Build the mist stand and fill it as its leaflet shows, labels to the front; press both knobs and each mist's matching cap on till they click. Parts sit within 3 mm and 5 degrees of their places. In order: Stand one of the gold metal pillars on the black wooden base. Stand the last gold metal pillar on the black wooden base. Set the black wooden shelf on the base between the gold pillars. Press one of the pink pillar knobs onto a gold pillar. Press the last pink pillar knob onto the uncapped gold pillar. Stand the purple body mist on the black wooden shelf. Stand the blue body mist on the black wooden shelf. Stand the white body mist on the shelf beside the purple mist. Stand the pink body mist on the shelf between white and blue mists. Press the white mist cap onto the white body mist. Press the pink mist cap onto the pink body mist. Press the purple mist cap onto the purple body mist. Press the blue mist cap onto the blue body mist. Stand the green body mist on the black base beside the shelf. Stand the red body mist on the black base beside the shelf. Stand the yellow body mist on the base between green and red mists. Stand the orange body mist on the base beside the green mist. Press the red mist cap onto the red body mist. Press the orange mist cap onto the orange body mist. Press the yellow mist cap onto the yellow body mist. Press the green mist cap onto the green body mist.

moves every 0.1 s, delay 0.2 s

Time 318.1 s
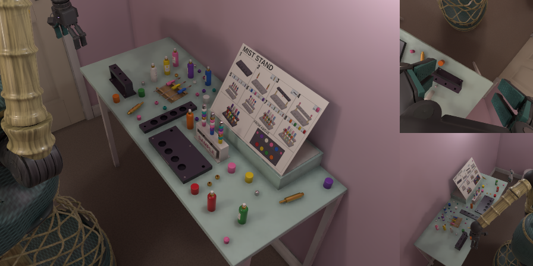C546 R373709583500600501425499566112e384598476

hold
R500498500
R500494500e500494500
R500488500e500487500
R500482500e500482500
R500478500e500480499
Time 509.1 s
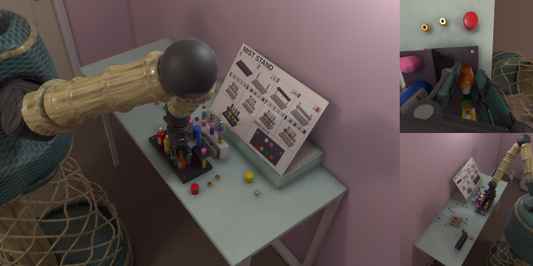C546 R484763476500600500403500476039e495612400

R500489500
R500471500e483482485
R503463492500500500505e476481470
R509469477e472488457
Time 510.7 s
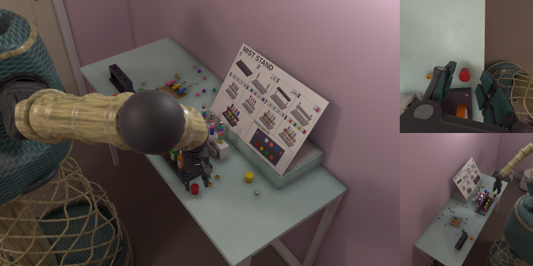C546 R497762448500600500403500476051e480616367

hold
hold
hold
hold
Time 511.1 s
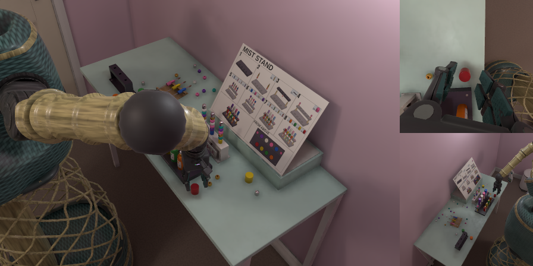C546 R497762448500600500403500476048e480617367

R498513507500500500495
R497526513500500500492e523520516
R498529510e522522514
R499524503e515518508
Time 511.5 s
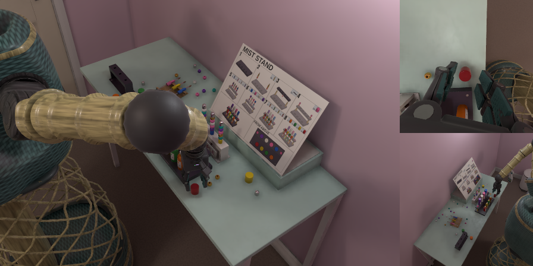C546 R496766450500600500403500476041e482618369

R499513500e507511503
Re501505498
hold
hold
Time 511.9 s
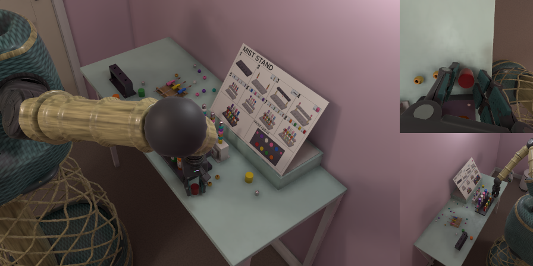C546 R496774451500600500403500476040e489625373

R499500500500500500460
hold
hold
hold
hold
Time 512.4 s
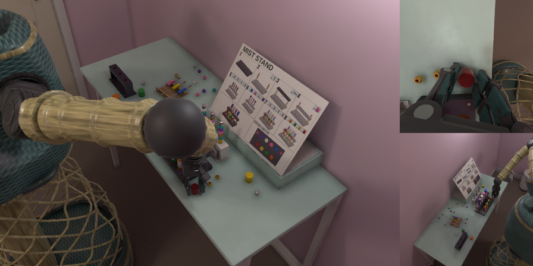C546 R496774452500600500403500476028e489626373

hold
R500483501500504500500
R499465502499509500500e482477492
R496454507499514500500e479473492
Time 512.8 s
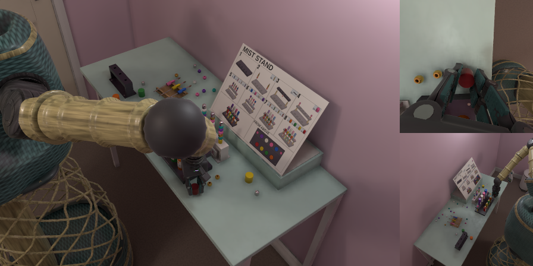C546 R496773452500600500403500477027e489626373

R492453512499519500500e480472496
R488457520500521500500e485473505
R484463527500521500500e492474515
R480471535500521500500e501476527
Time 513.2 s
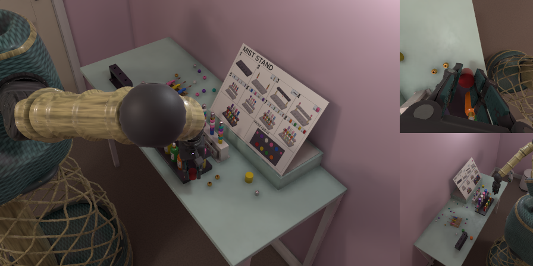C546 R494754455501600500400501500027e480615370

R476479540500521501500e508479537
R475488543500519501500e513481546
R474494544501516501500e514484551
R473498544501513500500e514487555
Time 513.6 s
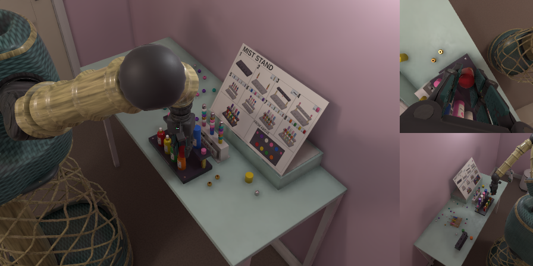C546 R485742471501600499405501531027e480603381

R473500544501512500500
R474502544501512501500
R474503544501513501500e507492559
R477505540501517500500e504495556
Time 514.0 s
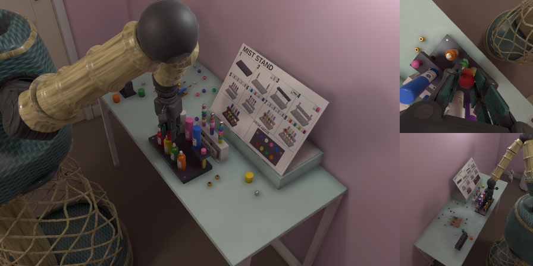C546 R473742490501600499413501550027e486596407

R481509532502519500500e502497550
R488515519502514501500e504502537
R496518506501506501500e507508523
R500512501501502500500e506507510
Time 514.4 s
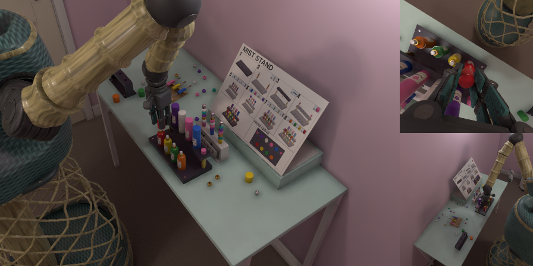C546 R464745505500600499428501570027e487593433

R500504500e502503502
hold
hold
R500500500
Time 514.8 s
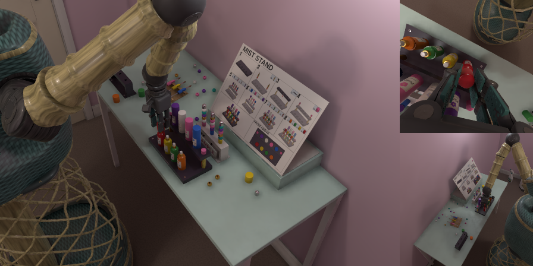C546 R464749506500600500431500572027e489595439

R500503500
R500504500
R499504500
R499505500
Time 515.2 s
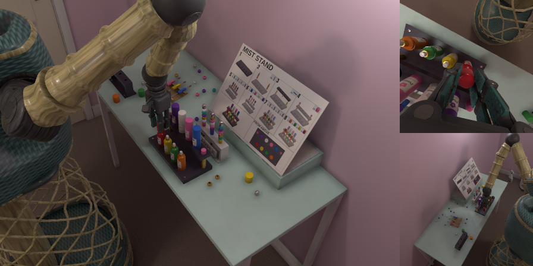C546 R464750506500600500430500572027e489595440

R499505500
R500505501
R500505501
R499505500
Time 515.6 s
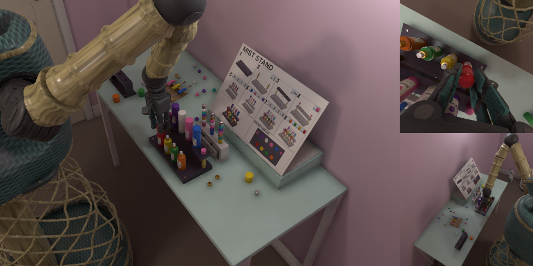C546 R464752506500600500431500572027e490596442

R499504500
R500504500
R500505500
R500505500
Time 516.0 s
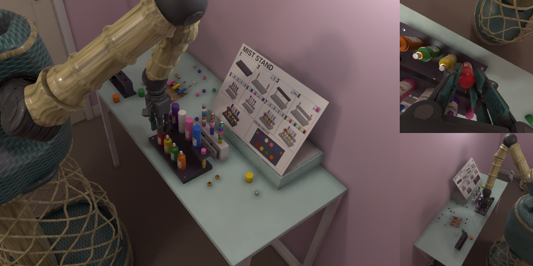C546 R464754506500600500431500572027e491597444

R500507500
R500509500
R500500500
hold
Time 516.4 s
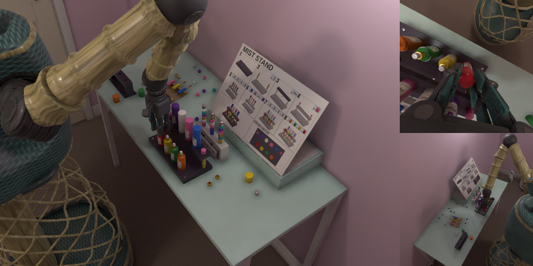C546 R463754506500600500430500572027e491597445

R500501500
hold
hold
hold
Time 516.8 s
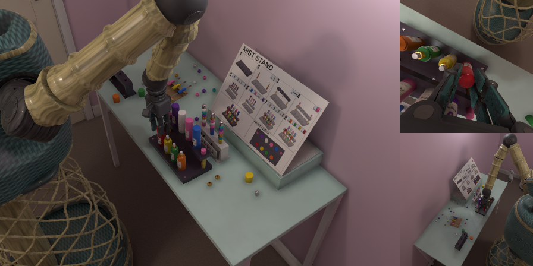C546 R464754506500600500430500572027e491597445

R500500500500500500514
R500500500500500500509
hold
hold
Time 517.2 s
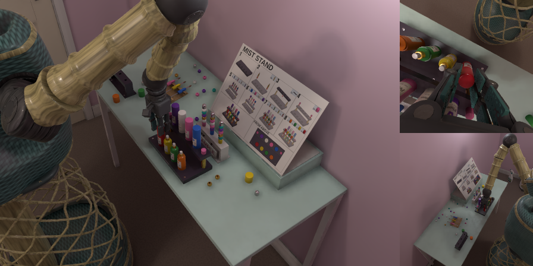C546 R464754506500600500430500572032e491597445

R499498501
R496486504
R491475510500500500503e489485493
R480477522e489487511
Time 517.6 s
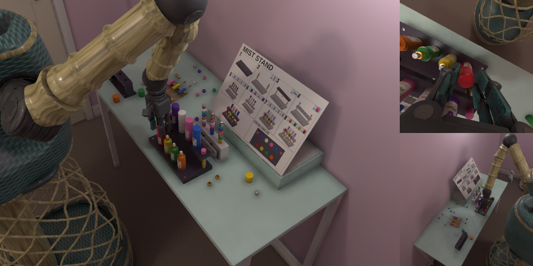C546 R463754506500600500431500572036e491597445

R472486532499500500503e489491533
R468493539e489494544
R467496539e488497546
R466497537e488499546
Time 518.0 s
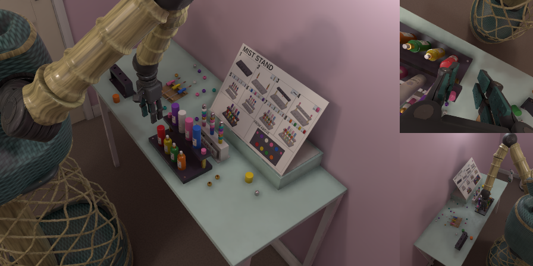C546 R454745517501600499431501572040e486591450

R466498537501500501500e487501544
R467500539e486502544
R466501539501500501505e485504543
R467501538e484505541
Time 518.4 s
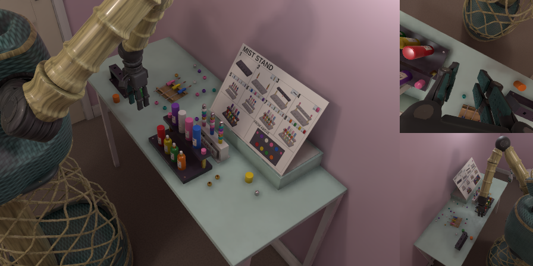C546 R440744534501600499431501572040e480590471

R467502538e483506541
R466504538e482509542
R466506538e482511541
R468509537e481513540
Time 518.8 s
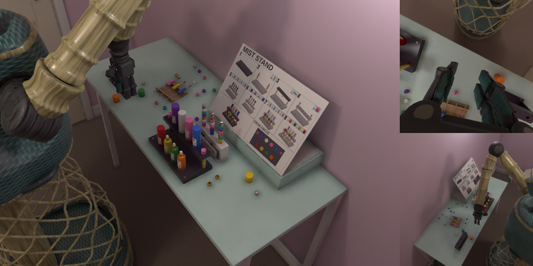C546 R425744550500600500431500572045e472592490

R469513537e480516541
R470521534501500500504e479519542
R474527530501500500503e479521541
R482530520
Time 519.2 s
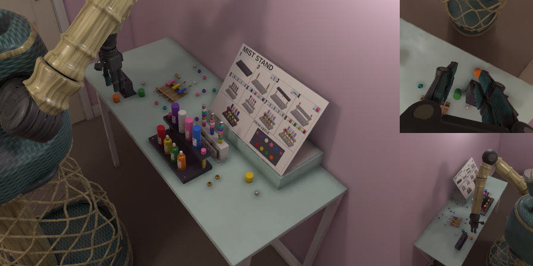C546 R411749567500600500431501572045e463598509

R491528510
R497518503
hold
hold
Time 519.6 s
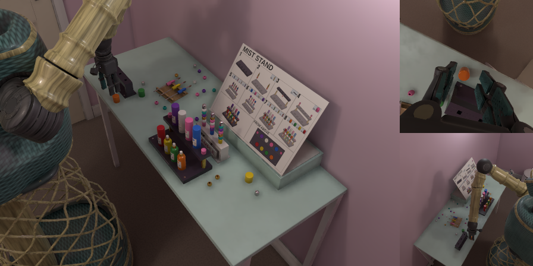C546 R405761574500600500431500572048e455606524

hold
hold
hold
R506513504500500500495
R510526507500500500492e507522512
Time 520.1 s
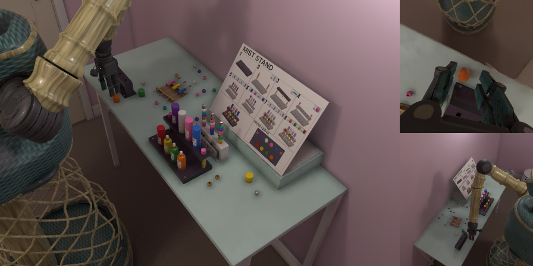C546 R405762574500600500431500572048e454607525

R508529506e514530511
R504524502e516528507
R500513500
R499504499
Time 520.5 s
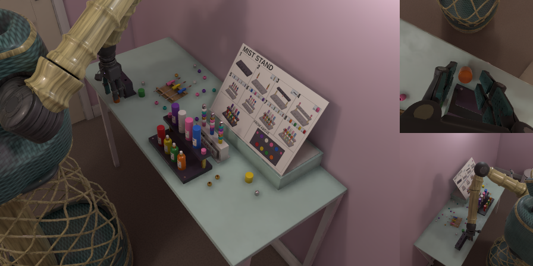C546 R408770577500600500431500572048e458615529

hold
hold
hold
R500499500500500500460
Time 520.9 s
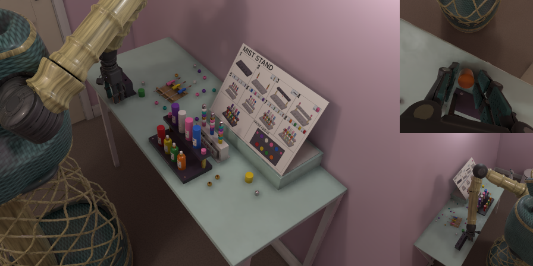C546 R408774576500600500431500572040e460619530

hold
hold
hold
hold
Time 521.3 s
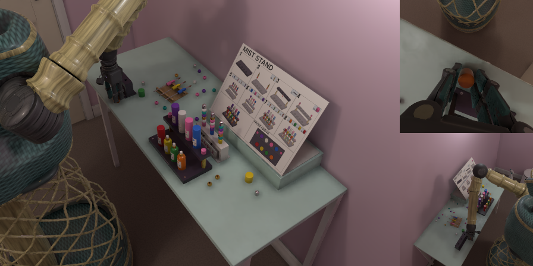C546 R408774576500600500431500572027e460619530

hold
R501482498
R503463495500501500500e511477475
R510454487500502500500e517472464
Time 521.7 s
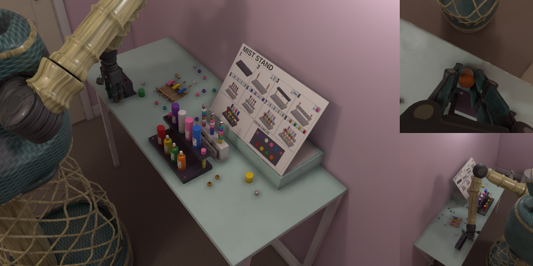C546 R408773576500600500431500572027e460619530

R517457478499503501500e519470458
R524463471499503501500e521471454
R527471465499503500500e521476453
R530478461e521480452
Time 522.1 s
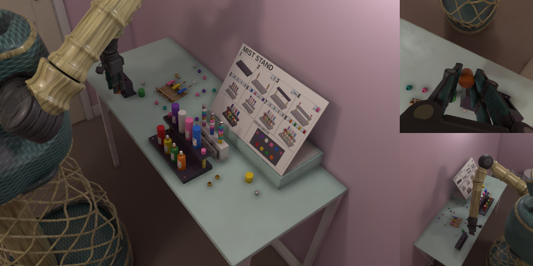C546 R413754569500600501433499574027e465606515

R532482459499502500500e521483450
R533487458499502500500e520486450
R533491457499502499500e518489451
R534494456499502499500e517491449
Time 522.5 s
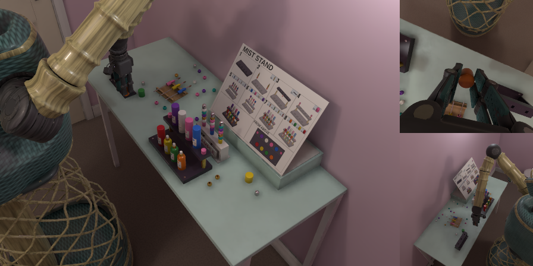C546 R426745552499600501436499577027e474597494

R534496456e516493449
R534497457499502500500e515495448
R534499456e514497446
R534500455499501499500e512500445
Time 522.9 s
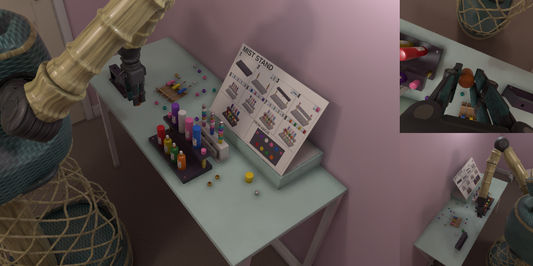C546 R441742533499600500437499578027e482593471

R534500456500501499500e509501444
R534500456e506502442
R533500456499501499500e504504442
R534501456498502499500e502506441
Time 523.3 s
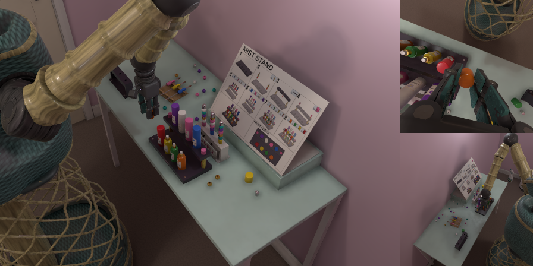C546 R455742514499600501439498579027e488593446

R534501457e499507441
R534501456499502499500e495509440
R534502456e492509442
R533504458499502499500e491511447
